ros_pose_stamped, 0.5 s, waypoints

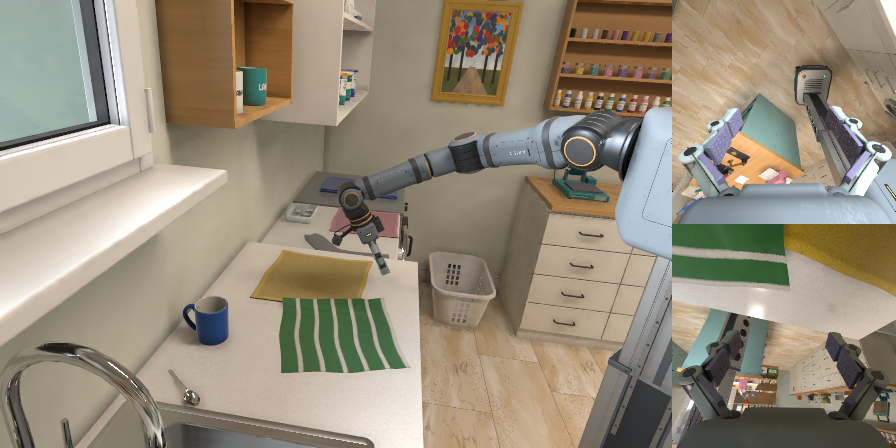R 218 -628 117, -38 26 -89, -50 -87 -4, 106. L 402 336 511, 0 0 -100, 0 -100 0, 106. Camera 1002 174 690, -56 -74 -38, -81 59 6
right_pose: {position: {x: 0.2177, y: -0.6277, z: 0.1168}, orientation: {x: -0.940, y: 0.246, z: 0.222, w: 0.078}}
right_gripper: {position: 0.1060}
left_pose: {position: {x: 0.4019, y: 0.3360, z: 0.5106}, orientation: {x: -1.000, y: 0.000, z: 0.001, w: 0.001}}
left_gripper: {position: 0.1060}

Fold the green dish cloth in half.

right_pose: {position: {x: 0.2180, y: -0.6287, z: 0.0825}, orientation: {x: -0.940, y: 0.247, z: 0.222, w: 0.077}}
right_gripper: {position: 0.0627}
left_pose: {position: {x: 0.4019, y: 0.3360, z: 0.5107}, orientation: {x: -1.000, y: 0.000, z: 0.000, w: 0.000}}
